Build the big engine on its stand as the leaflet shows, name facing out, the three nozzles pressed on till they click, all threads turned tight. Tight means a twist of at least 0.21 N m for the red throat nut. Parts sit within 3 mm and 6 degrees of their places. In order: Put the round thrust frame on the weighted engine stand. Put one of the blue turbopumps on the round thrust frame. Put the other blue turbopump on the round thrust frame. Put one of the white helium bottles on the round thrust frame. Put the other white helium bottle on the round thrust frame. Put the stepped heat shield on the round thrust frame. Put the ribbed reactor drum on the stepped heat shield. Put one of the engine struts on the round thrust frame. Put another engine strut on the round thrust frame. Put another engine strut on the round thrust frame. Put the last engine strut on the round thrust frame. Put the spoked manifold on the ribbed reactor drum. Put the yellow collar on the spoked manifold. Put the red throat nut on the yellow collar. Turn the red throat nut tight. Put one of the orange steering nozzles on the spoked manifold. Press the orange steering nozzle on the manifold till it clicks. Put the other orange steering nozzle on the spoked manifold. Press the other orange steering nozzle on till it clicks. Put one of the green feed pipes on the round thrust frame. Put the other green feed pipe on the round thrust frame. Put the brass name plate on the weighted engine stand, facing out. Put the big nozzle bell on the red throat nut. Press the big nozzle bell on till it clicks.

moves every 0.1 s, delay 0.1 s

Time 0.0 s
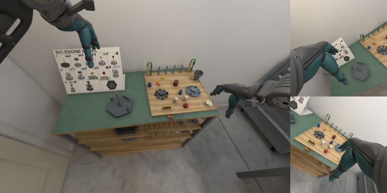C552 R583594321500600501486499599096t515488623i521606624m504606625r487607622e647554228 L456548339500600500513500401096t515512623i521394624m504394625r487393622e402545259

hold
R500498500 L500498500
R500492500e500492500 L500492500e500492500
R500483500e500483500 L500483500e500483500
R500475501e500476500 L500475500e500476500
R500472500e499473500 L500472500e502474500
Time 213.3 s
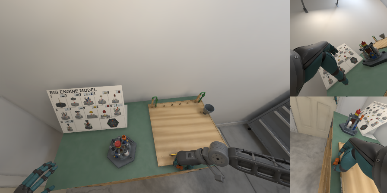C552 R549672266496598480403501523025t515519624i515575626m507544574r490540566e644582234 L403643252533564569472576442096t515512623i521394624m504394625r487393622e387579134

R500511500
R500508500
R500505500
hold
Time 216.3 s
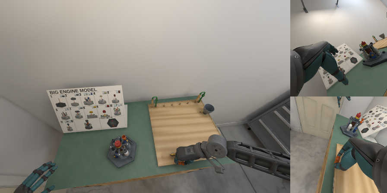C552 R549667272498598480401500512011t515528624i516563625m507545563r490542556e642583238 L403643252533565569472576442096t515512623i521394624m504394625r487393622e387579135

R495498531500480501500t502510498r499501499
R495500531500480501500
R495501532500480501500
R495502533500481501500
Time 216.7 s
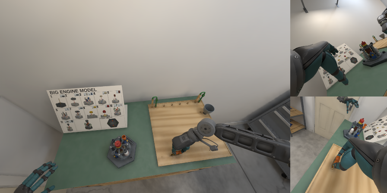C552 R547665284502598480401498484011t516528624i516563625m507545563r489543556e635586251 L403643252533565569472576442096t515512623i521394624m504394625r487393622e387579134

R495504532500481501500
R495506532500480500500
R495508532499480500500e465508532
R495508531499480500500
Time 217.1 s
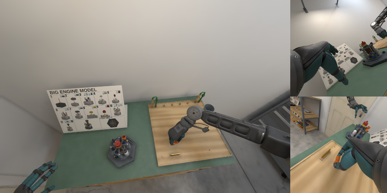C552 R545666296505598481408497462011t516528624i516563625m507545563r489543555e624591263 L403643252533564569472576442096t515512623i521394624m504394625r487393622e387579134

R496510528500483500500
R497513524500485500500
R498514516500490500500
R499513508
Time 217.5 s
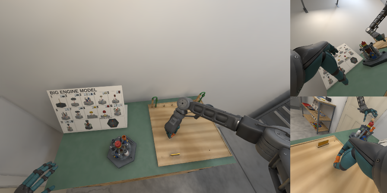C552 R543671309510598482422496437011t516528624i516563625m507545563r489543555e610594274 L403643252533564569472576442096t515512623i521394624m504394625r487393622e387579135

R500510502501499500500
R501507500
R500503500
R500501500500500500500
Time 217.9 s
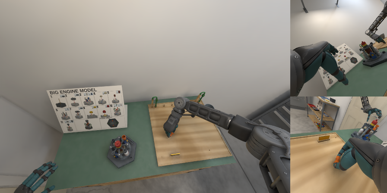C552 R543675311510598482425496434011t516528624i516563625m507545563r489543555e606597275 L403643252533564569472576442096t515512623i521394624m504394625r487393622e387579135

Rt500508498i501490498
Rt500507498i501491498
Rt500508498i501490497
Rt500505499i501494498
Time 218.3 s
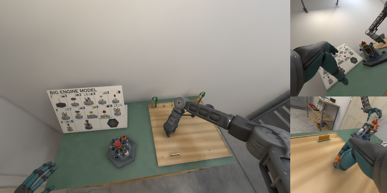C552 R543675311510598483425496434011t516528624i515564626m507545563r489543555e606597275 L403643252533564569472576442096t515512623i521394624m504394625r487393622e387579135

R500501500t500501500i500499500
Rt500498500i500502500
Rt500496500i500504500
Rt499490500i500510499m500500502r500499502
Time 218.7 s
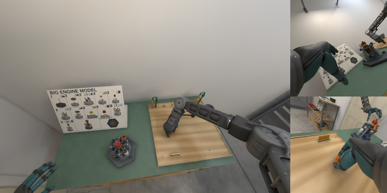C552 R543675311510598483425496434012t516528624i515566626m507545563r489543555e606597275 L403643252533564569472576442096t515512623i521394624m504394625r487393622e387579135

Rt499485501i500513500m500499506r501498506
R501501500t499484501i500508500m499498507r501497506
Rt498486500i500502500m499499507r500498506
R501502500t498489500m500500505r500499505
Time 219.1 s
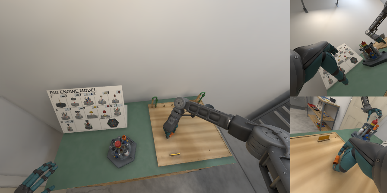C552 R543675311510598483425496434027t516518624i515578626m507544568r490541561e606597275 L403643252533564569472576442096t515512623i521394624m504394625r487393622e387579135

hold
Rm500500502
hold
Rt498496501
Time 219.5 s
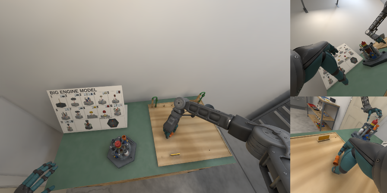C552 R543675311510598483425496434033t516512624i515577625m507543573r490540565e606597275 L403643252533564569472576442096t515512623i521394624m504394625r487393622e387579135

Rt498497501
Rt498498501
Rt498498500
Rt497499500
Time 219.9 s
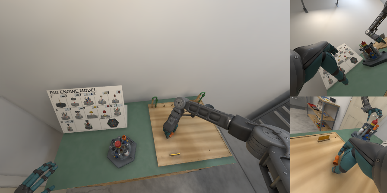C552 R543675311510598483425496434033t516512625i515577625m506543574r490540566e606597275 L403643252533564569472576442096t515512623i521394624m504394625r487393622e387579135

hold
R501501499t497499500
R500498499t497500500
R500492500499501500500
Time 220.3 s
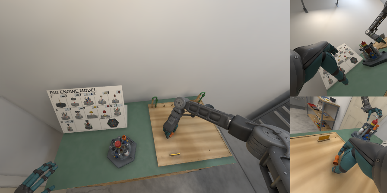C552 R543675311511598483425497434032t515513625i515577625m506543574r490540566e606597275 L403643252533564569472576442096t515512623i521394624m504394625r487393622e387579135

R500483501499503500500t500502500
R500480501498506499500t502504500e507488500
R500485500497511497500e507491499
R500492501495515496500e506496497
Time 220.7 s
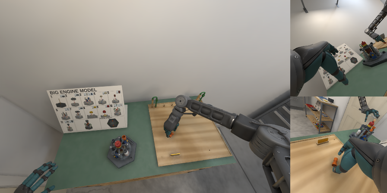C552 R543670311510598482423496436031t513513625i515577625m506543574r490540566e608594275 L403643252533564569472576442096t515512623i521394624m504394625r487393622e387579135

R500497501494517497500e506500496
R501500502494518497500
R502501501494518497500
R501501501494518497500
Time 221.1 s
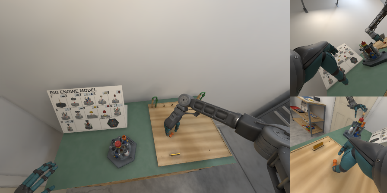C552 R543667311510595472410496456029t515516625i515577625m506543574r490540566e610593274 L403643252533564569472576442096t515512623i521394624m504394625r487393622e387579135

R501501501494518497500
R501500502494518498500
R502500502494518499500
R501501501493518499500
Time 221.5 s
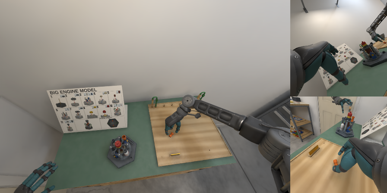C552 R543667311505592462402497480029t515516625i515577625m506543574r490540566e614594271 L403643252533564569472576442096t515512623i521394624m504394625r487393622e387579135

R502501501493519499500
R501500501493519500500e511497492
R502501501494518500500
R502501501494518500500
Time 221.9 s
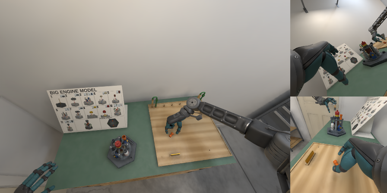C552 R543667312496589454400498503029t515516625i515577625m506543574r490540566e618594268 L403643252533564569472576442096t515512623i521394624m504394625r487393622e387579135

R503501501493518501500
R503501500493518502500
R502501500493518502500
R502500500494518502500
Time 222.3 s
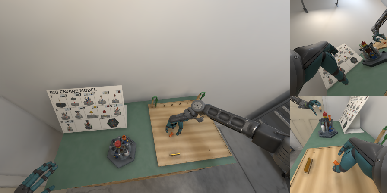C552 R544668312483584448404498528029t515516625i515577625m506543574r490540566e622594264 L403643252533564569472576442096t515512623i521394624m504394625r487393622e387579135

R502500500494518503500
R503501500494518503500
R503502500494518504500
R502502500495518504500
